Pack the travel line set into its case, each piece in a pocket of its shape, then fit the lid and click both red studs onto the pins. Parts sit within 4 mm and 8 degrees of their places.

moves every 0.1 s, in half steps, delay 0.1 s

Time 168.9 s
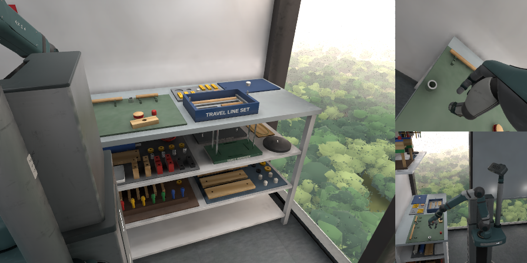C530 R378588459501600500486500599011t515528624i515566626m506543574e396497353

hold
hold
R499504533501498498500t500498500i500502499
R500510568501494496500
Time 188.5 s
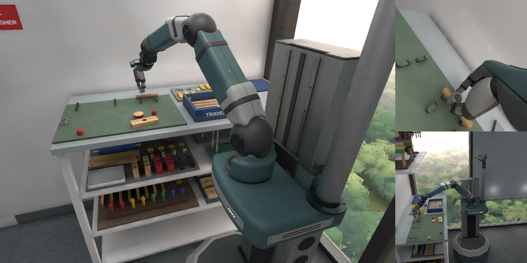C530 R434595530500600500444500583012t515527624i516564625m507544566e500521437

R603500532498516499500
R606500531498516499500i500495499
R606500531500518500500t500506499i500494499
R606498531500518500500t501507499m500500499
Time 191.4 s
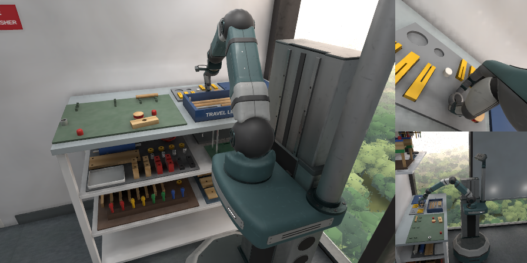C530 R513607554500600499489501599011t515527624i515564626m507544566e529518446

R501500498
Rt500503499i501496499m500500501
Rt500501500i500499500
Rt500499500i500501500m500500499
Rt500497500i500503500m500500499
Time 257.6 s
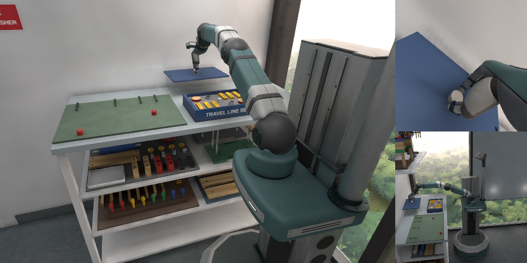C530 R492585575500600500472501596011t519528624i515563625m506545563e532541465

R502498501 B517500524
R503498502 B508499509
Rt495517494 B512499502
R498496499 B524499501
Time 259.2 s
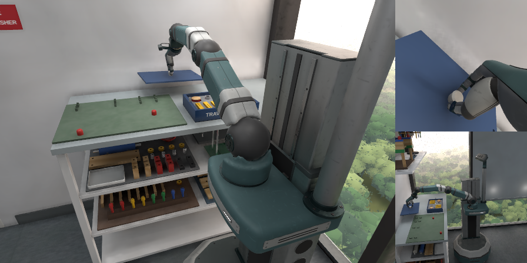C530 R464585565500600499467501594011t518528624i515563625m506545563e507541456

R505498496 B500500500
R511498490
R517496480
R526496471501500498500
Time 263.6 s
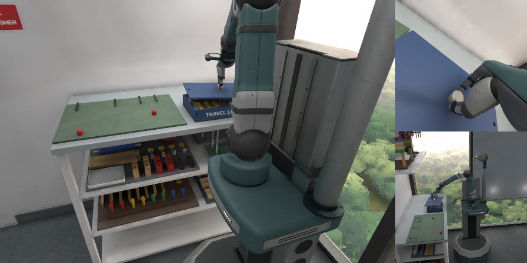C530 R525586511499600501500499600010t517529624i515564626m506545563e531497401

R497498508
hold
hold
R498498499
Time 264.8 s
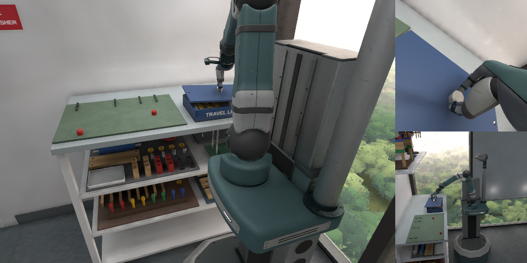C530 R525589512499600502499498600010t516529624i515564626m506545563e531498403

R500500500
hold
hold
R502498494
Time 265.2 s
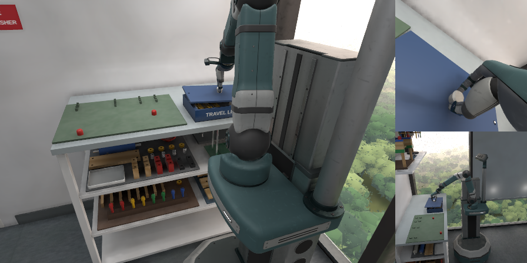C530 R525589512499600502499498600010t516529624i515564626m506545563e531498404

R502498489
R503496488500502500500
R503496488
R503498492
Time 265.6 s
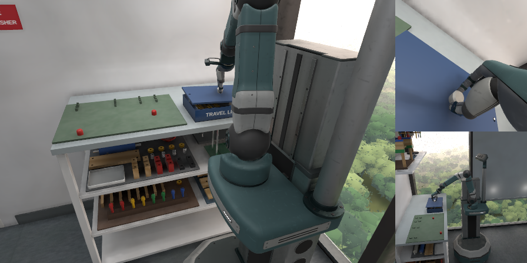C530 R525589510499600502499498600010t515529624i515564626m506545563e531497402

hold
hold
hold
R501500498
R501502498
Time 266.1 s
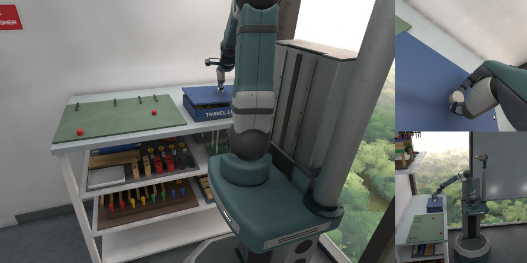C530 R525589510499600502499498600010t514529624i515564626m506545563e531497401

R501508498
R501512498
R502514501
R502514501
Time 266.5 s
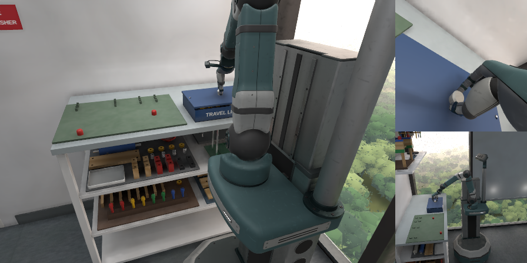C530 R525592509499600502499498600011t514529624i515564626m506545563e531497402

R502510501
R501506498
hold
hold
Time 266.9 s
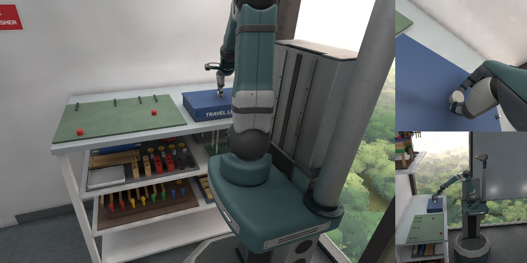C530 R525594509499600502499498600010t514529624i515564626m506545563e531498403

R500498500
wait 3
R500500500t502510497i502489497
Rt500502500i500498500
R500500500500500500500t500498500i500502500
Rt500497500i500504500
Rt500494500i500507500m500500502
Rt501494500i500506500m500499506
Rt501497500i500503500m500498507
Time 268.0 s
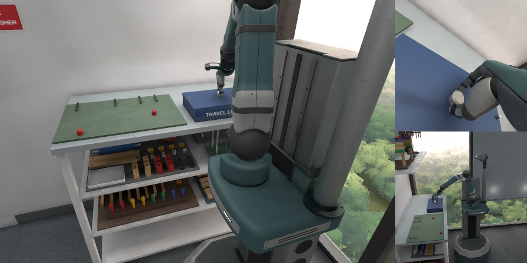C530 R525594509499600502499498600019t514524624i515570626m506545564e531498403

Rm500499507
R502494501m500500506
R503478499
R501460498
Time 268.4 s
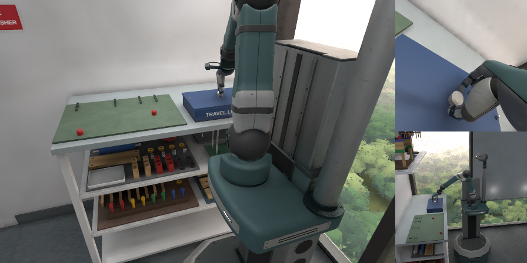C530 R525593509499600502500498600021t515522624i515572626m506543573e531498403

R500444500
R500448500
R500470500m500500501
R500492500
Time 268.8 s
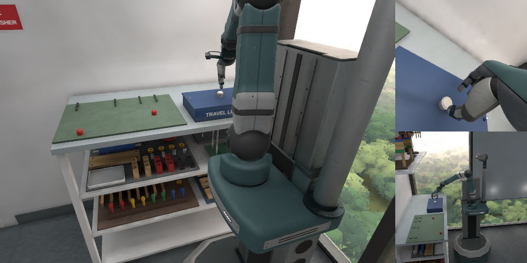C530 R525582509499600502500498600021t515522624i515572626m506544574e531497398

hold
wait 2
Rt500494501i501507501m499500508
Rt500483502i501520501m498506527
Rt500472500i503527499m497538546
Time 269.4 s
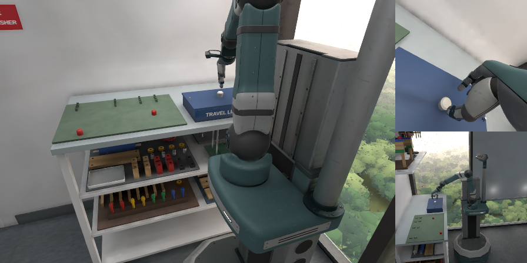C530 R525582509499600502500498600026t515519625i516576627m506543580e531497398

Rt501473498i506524498m498552541
Rt501482497i507515498m500547521
Rm504531504
Rt500497499m503516499
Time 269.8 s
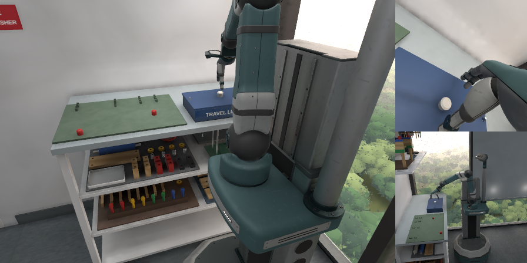C530 R525582509499600502500498600096t515489623i522605625m504595626e531497398

hold
B497500500
B486500500
B473500500
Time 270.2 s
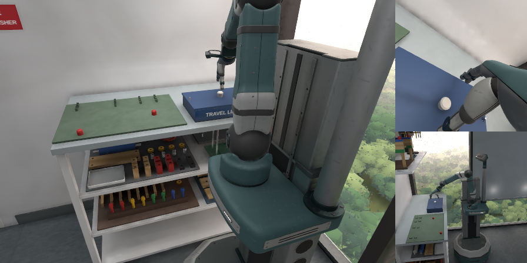C530 R526582510499600502499498600096t515488623i523604625m506606625e532497398

B466500499
B471500499
B484500499
B491500491
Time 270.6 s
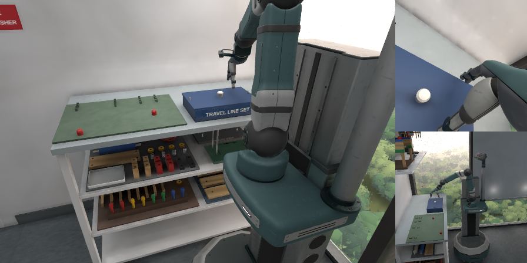C530 R539582514499600502500498600096t515488623i523604625m506606625e544497402

B487500478
R504500500 B481501470
B483500475
B492500489
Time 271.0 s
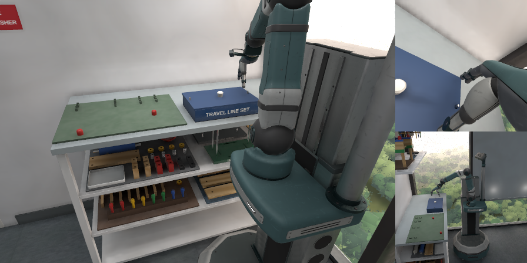C530 R553582516499600502506498600096t515488623i523604625m506606625e550497404

hold
hold
hold
hold
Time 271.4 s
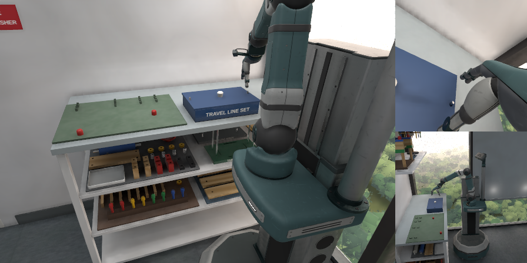C530 R554582517499600502507498600096t515488623i523604625m506606625e552497405

hold
hold
hold
R468500487500492500500t500514501i500491500m500490500
R434502471500484500500t500517501i500488500m500488500
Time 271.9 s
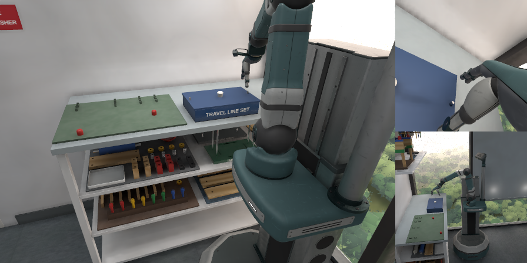C530 R554582516499600502506498600096t515488623i523604625m506606625e552497405

R412502461500480500500t500514501i500489500m500488500
R402502459500476500500t500512500i500489500m500488500
R397504458500474500500t500514500i500488500m500488500
R394504456499474502500t500513500i500489500m500488500
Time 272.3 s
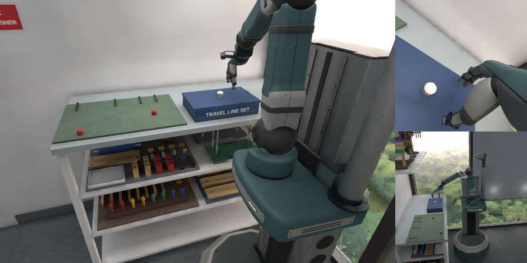C530 R535583508499600502490498599065t515508625i523587626m506589625e551496399

R392504456497474501500t500511500i500489500m500488500
R392502456498472499500t500509500i500488500m500488500
R392502456500472500500t500498500i500499500m500499500
R390504455499472502500t500504499i500498499m500498499
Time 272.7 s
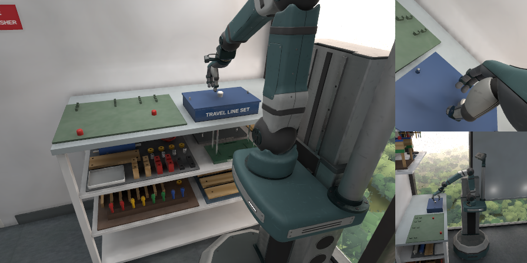C530 R513583499500600501470499595037t515521625i523573626m506574625e550496395

R390504455499472502500t500503500i500497500m500495500
R390504455500472500500m500496500
R390502455500472500500m500496500
R390502452499472502500t500505499i500498499
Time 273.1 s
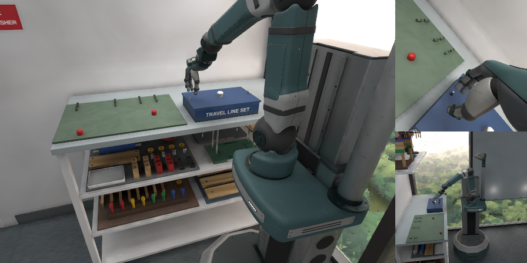C530 R492584489499600501451499587032t516523624i523570625m506571625e550496395

R390504452499472502500t500512498i500495499m500494499
R390504452499474502500t500503500i500498500m500499500
R391504453499474502500t500496501i500501501
R391504453500474500500m500502501
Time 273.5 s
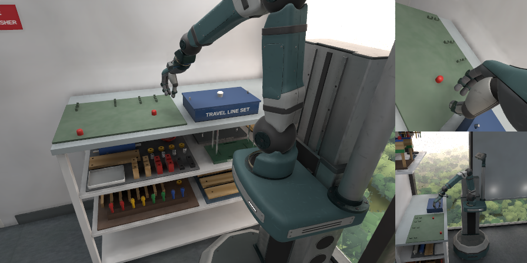C530 R469585480499600500434499575022t516530624i523567625m506568625e545496399

R391502453500476500500
R392502451499478502500
R392504451499478502500
R392504451499478502500
